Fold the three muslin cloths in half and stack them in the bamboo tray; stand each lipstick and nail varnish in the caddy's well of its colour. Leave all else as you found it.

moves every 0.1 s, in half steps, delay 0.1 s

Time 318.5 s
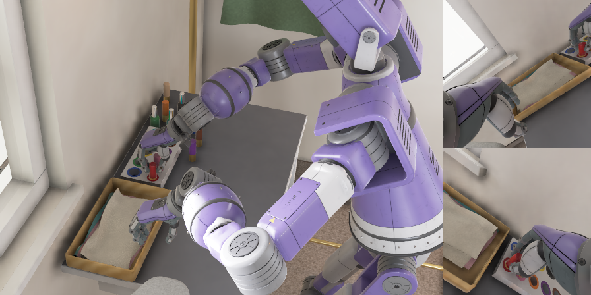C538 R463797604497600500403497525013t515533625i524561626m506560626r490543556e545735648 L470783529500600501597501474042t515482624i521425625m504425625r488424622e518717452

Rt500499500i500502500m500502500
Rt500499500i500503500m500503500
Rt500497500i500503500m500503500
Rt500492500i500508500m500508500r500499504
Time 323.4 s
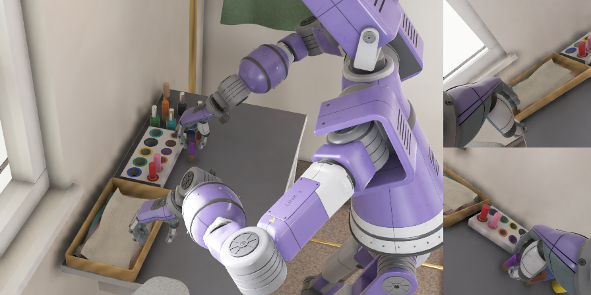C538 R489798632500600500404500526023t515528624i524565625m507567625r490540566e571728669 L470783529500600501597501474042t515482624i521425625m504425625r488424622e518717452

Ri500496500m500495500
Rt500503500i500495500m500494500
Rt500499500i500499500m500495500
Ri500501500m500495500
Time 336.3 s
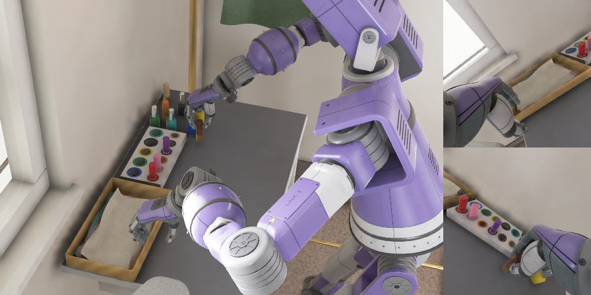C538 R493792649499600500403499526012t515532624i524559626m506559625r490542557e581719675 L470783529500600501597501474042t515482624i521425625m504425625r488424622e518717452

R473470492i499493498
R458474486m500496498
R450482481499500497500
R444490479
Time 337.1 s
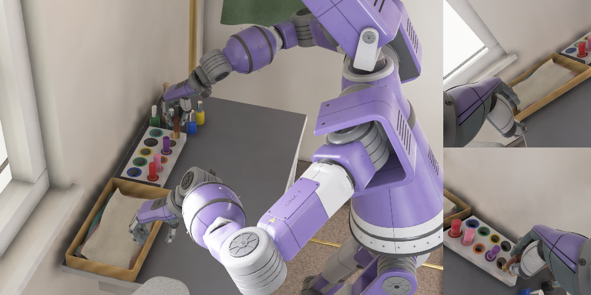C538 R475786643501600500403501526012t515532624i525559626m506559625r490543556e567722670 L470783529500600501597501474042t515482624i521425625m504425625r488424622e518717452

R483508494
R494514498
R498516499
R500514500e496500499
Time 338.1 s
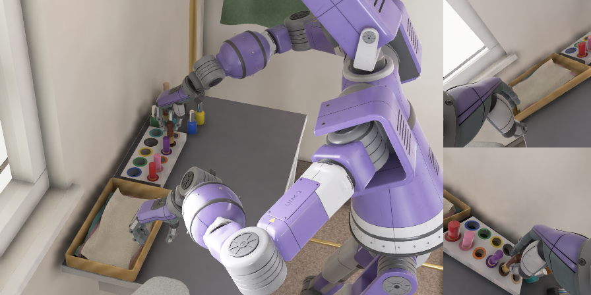C538 R472789642500600500403500526012t515532624i525559626m506559625r490543556e562724668 L470783529500600501597501474042t515482624i521425625m504425625r488424622e518717452

R501502498
R501504498
hold
R500506500
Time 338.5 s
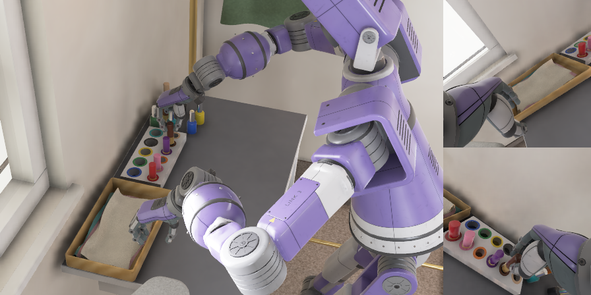C538 R472790642500600500403500526012t515532624i525559626m506559625r490543556e562724668 L470783529500600501597501474042t515482624i521425625m504425625r488424622e518717452

hold
R500506500
R500506500
R500508500499500502500
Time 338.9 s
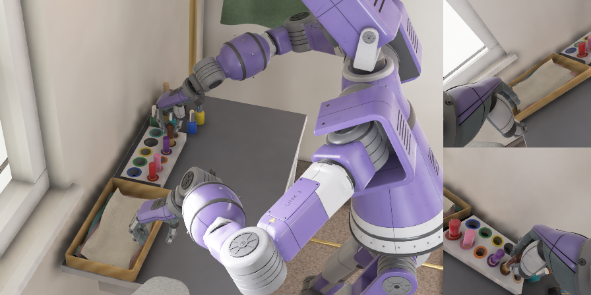C538 R472791642500600500403500526012t515532624i525559626m506559625r490543556e562724667 L470783529500600501597501474042t515482624i521425625m504425625r488424622e518717452

R502508501
R503510503499500504500
R504512501498500506500
R502512501
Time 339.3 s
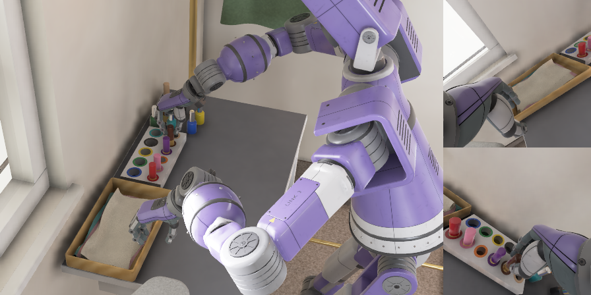C538 R472793642499600499403499526012t515532624i525559626m506559625r490543556e563725667 L470783529500600501597501474042t515482624i521425625m504425625r488424622e518717452

R502510501499500504500
R500510500
R502508501
R500506500
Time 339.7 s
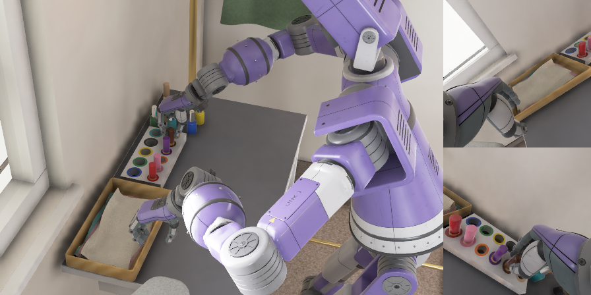C538 R473795642496600498403497526012t515532624i525559626m506559625r490543556e564727667 L470783529500600501597501474042t515482624i521425625m504425625r488424622e518717452

R500504500
R500504500
Rt503511497m500497499
R500502500
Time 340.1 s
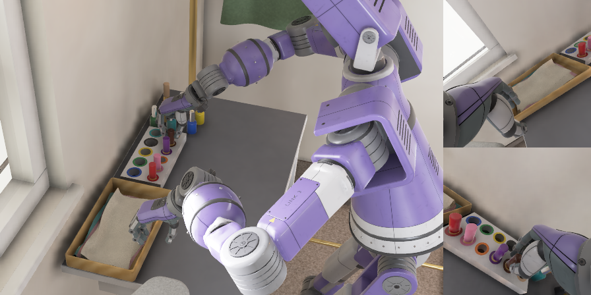C538 R473796642496600498403497526012t515532624i525559626m506559625r490543556e564727667 L470783529500600501597501474042t515482624i521425625m504425625r488424622e518717452

hold
hold
R500502500t501506499i499496499m500498500
Rt500499500i500499500m500499500
Ri500501500m500501500
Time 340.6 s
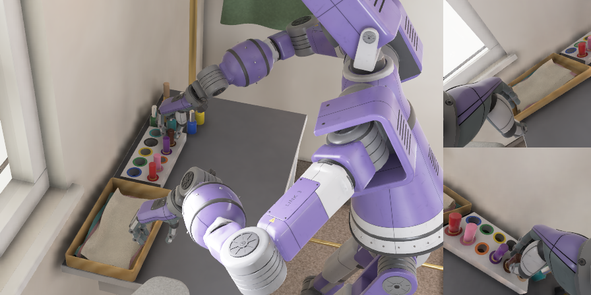C538 R473796642496600498403497526012t515532625i525559626m506560625r490543556e564727667 L470783529500600501597501474042t515482624i521425625m504425625r488424622e518717452

Rt500498500i500502500m500502500
Rt500498500i500503500m500503500
Rt500497500i500503500m500503500
Rt500493500i499510500m500508500r500499504
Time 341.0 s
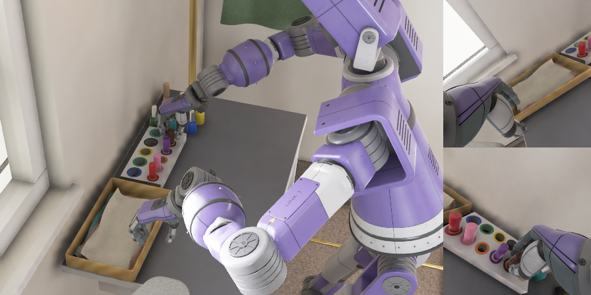C538 R473797642496600498403497526018t515529625i525562626m506562625r490543556e564727667 L470783529500600501597501474042t515482624i521425625m504425625r488424622e518717452

Ri499509499m500508500r500498506
Rr500497507
Rt500499500r500499505
Rr500500504
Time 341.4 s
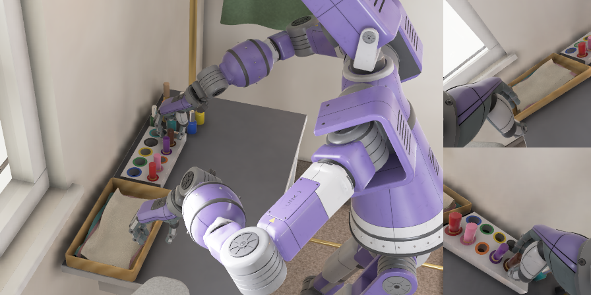C538 R473797642496600498403497526032t515523625i524570625m507570625r490541562e564727667 L470783529500600501597501474042t515482624i521425625m504425625r488424622e518717452

hold
Ri500499500
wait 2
R500496500
R500492500
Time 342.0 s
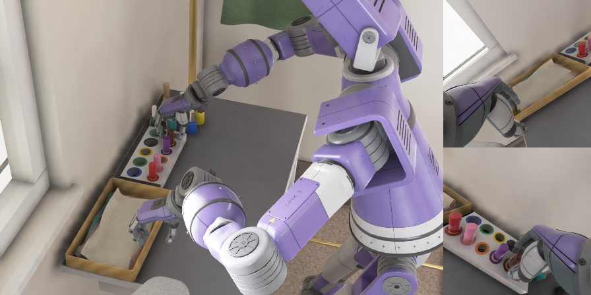C538 R473797642496600498403497526032t515523625i524570625m507571626r490541566e564727667 L470783529500600501597501474042t515482624i521425625m504425625r488424622e518717452

R500484500
R500476500
R500470500
R500470500
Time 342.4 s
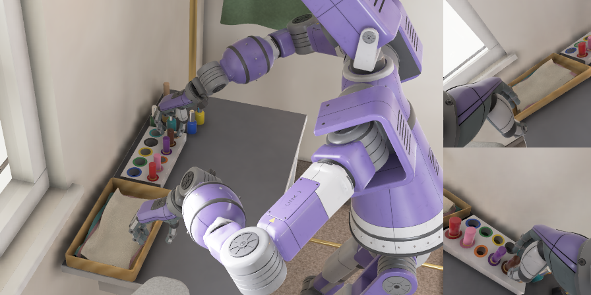C538 R473794642496600498403497526032t515523625i524570625m507571626r490541566e565726668 L470783529500600501597501474042t515482624i521425625m504425625r488424622e518717452

R503470503
R505470508501500498500
R512474519
R520480533
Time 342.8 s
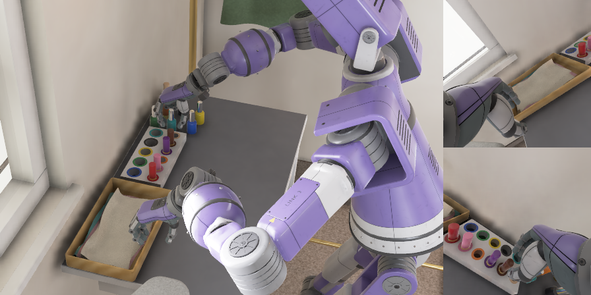C538 R473787643496600498403497526032t515523625i524570625m507571626r490541566e566723669 L470783529500600501597501474042t515482624i521425625m504425625r488424622e518717452

R528490545501500498500
R534496551501502496500e533474519
R535500554
R534498556501500496500
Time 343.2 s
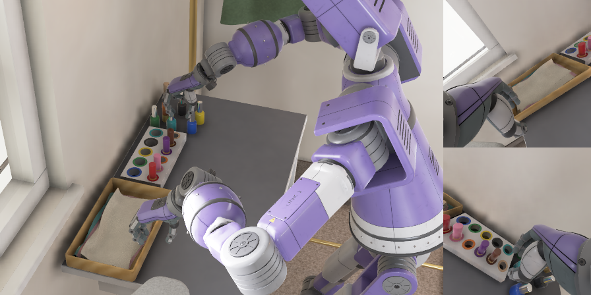C538 R480784652498600499404498526032t515523625i524570625m507571626r490541566e572719673 L470783529500600501597501474042t515482624i521425625m504425625r488424622e519717452

R535502554
R531504548501500498500
R523510536501500498500
R514514525
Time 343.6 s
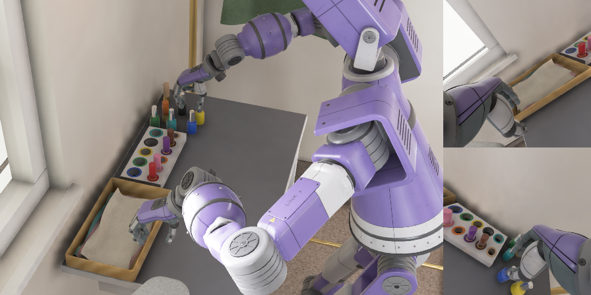C538 R486785663500600500403500526032t515523625i524570625m507571626r490541566e579715676 L471783529500600501597501474042t515482624i521425625m504425625r488424622e518717452

R507522511
R503526503
R500528500
R500528500
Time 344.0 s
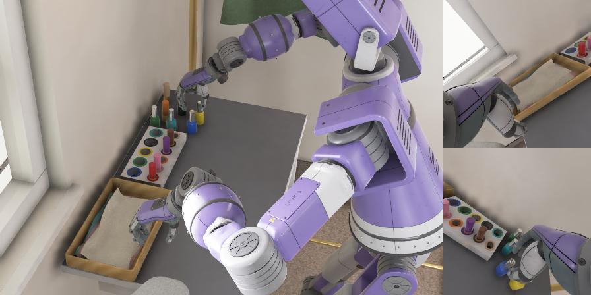C538 R488789665500600500403500526032t515523625i524570625m507571626r490541566e581716676 L470783529500600501597501474042t515482624i521425625m504425625r488424622e518717452

R500528500
R500524500
R500516500
R500510500
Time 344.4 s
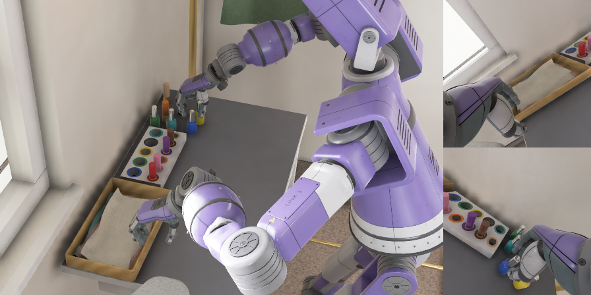C538 R487794665500600500403500526032t515523625i524570625m507571626r490541566e580719675 L470783529500600501597501474042t515482624i521425625m504425625r488424622e518717452

R500504500
hold
hold
R500500500t500504500i500497500m500497500
Rt500506500i500495500m500494500
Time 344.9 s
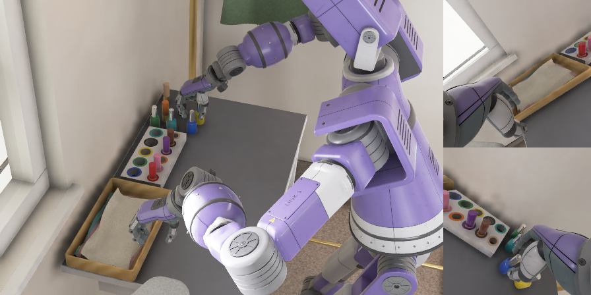C538 R488796665500600500403500526032t515523625i524570625m507571626r490541566e579719675 L470783529500600501597501474042t515482624i521425625m504425625r488424622e518717452

Rt500506500
Rt500506500i500495500m500494500
Rt500505500i500495500m500494500
Rt500505500i500495500m500494500
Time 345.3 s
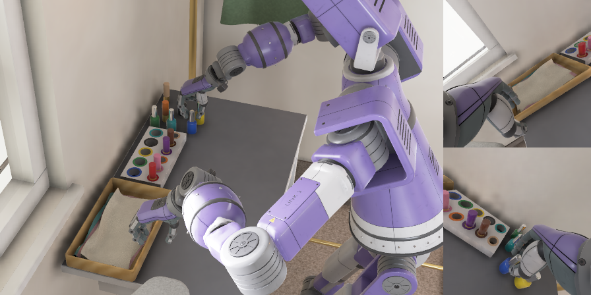C538 R488796665500600500403500526018t515531625i524564625m507563626r490541566e579719675 L470783529500600501597501474042t515482624i521425625m504425625r488424622e518717452

Rt500505500i500495500m500494500
Rt500506500i500495500m500494500
Rt500501500i500495500m500499500
Rt500504499i499499500m500498499
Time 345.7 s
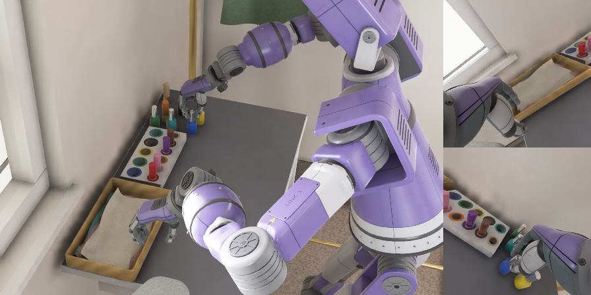C538 R488796665500600500403500526009t515534625i524559626m507558626r490541566e579719675 L470783529500600501597501474042t515482624i521425625m504425625r488424622e518717452

Rt501509497i499498499m499496498r500500499
Rt501513496i499496498m499494497r500500497
Rt501510497i499496498m500495497
Rr500500497
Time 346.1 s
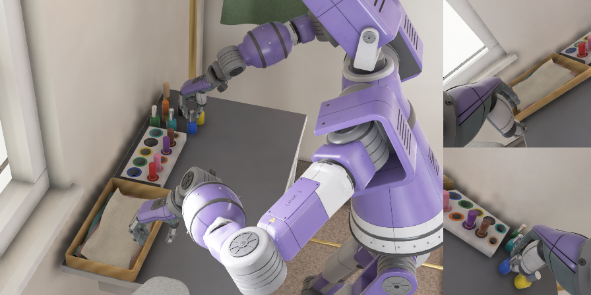C538 R488796665500600500403500526007t515536625i524559626m506557626r490541564e579719675 L470783529500600501597501474042t515482624i521425625m504425625r488424622e518717452

Rt500508497m500496498r500500497
hold
Rr500500497
hold
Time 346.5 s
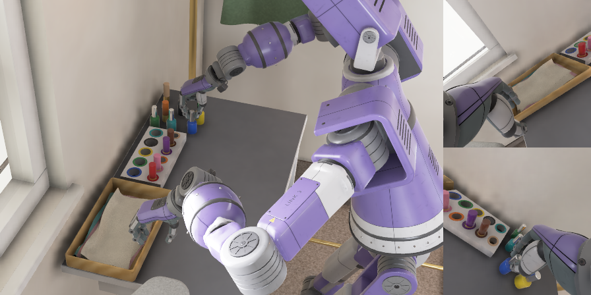C538 R488796665500600500403500526007t515536624i524559625m506557625r490541560e579719675 L470783529500600501597501474042t515482624i521425625m504425625r488424622e518717452

R500494500r500501497
R500488500
R500478500
R500472500r500501499
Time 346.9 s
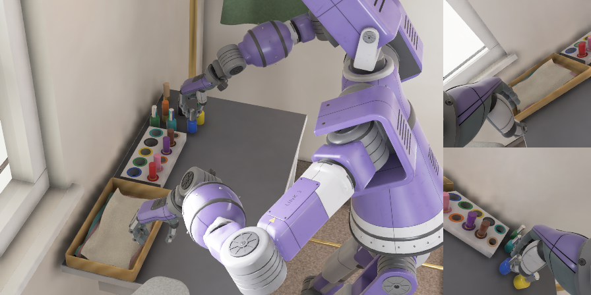C538 R488795665500600500403500526007t515536624i524559625m506557625r490541557e580719675 L470783529500600501597501474042t515482624i521425625m504425625r488424622e518717452

R500462500
R500456500
R497452497
R493450489
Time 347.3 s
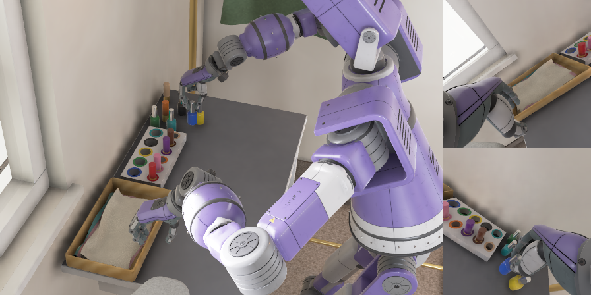C538 R487786665500600500403500526007t515536624i524559625m506557625r490542556e581716676 L470783529500600501597501474042t515482624i521425625m504425625r488424622e518717452

R485452477e489482502
R478456468
R468464456
R463472445
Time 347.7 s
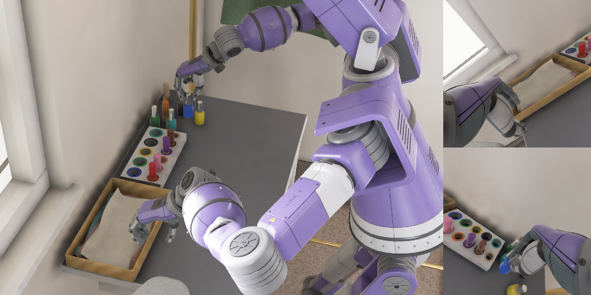C538 R484777660500600500403500526007t515536624i524559625m506557625r490542556e579713676 L470783529500600501597501474042t515482624i521425625m504425625r488424622e519717452

R455480434
R450490428
R444496421
R442498416e422516464
